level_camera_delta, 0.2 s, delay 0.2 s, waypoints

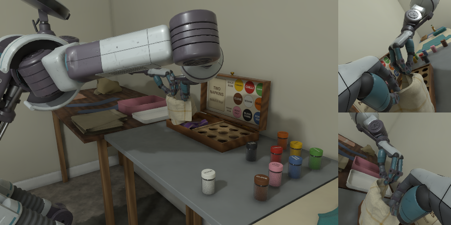R 65 320 1329, -4 92 39, -9 -39 92, 0, tips 23 56 150, 31 68 153, 6 68 153. L 1 317 1435, 41 88 -23, -77 47 42, 0, tips 22 -54 151, 32 -69 154, 6 -67 152. Base. Camera 497, -1 28 96, 100 4 0

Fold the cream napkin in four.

R494501547502492501500t502518492i498485494m500493497 L499501538499507497500t502479491i498517493m500505498 B500500500
